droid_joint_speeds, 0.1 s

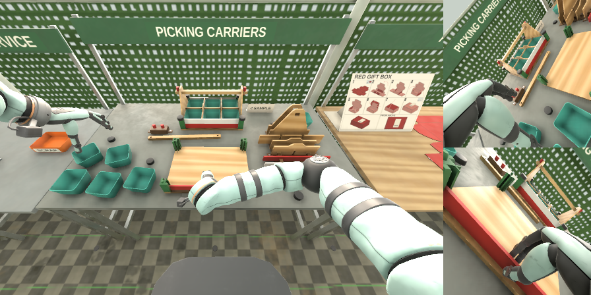R joints 70 18 -84 106 59 -115 139, 412 54 37, 9 -1 -100, 100 3 9, 16, tips 13 25 105, 18 54 105, 3 54 105. L joints 54 109 -44 120 115 -56 28, 442 361 272, -1 0 -100, -94 34 1, 81, tips 13 10 103, 18 -89 104, 3 -90 105. Torso joints 254. Base. Head 0 42. Camera 135 2 578, 66 0 -75, 0 -100 0

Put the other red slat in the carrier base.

[0.11, 0.07, 0.23, 0.23, 0.36, -0.35, 0.08, 0.80, 0.000, 0.000, 0.000, 0.000, 0.000, 0.000, 0.000, 0.000, 0.000, 0.00, 0.00, 0.00, 0.00, 0.00, 0.00, 0.00, 0.00, 0.000, 0.000, 0.000, 0.000, 0.000, 0.000, 0.000, 0.000, 0.000, 0.000, 0.000, 0.000, 0.00, 0.00, 0.00]
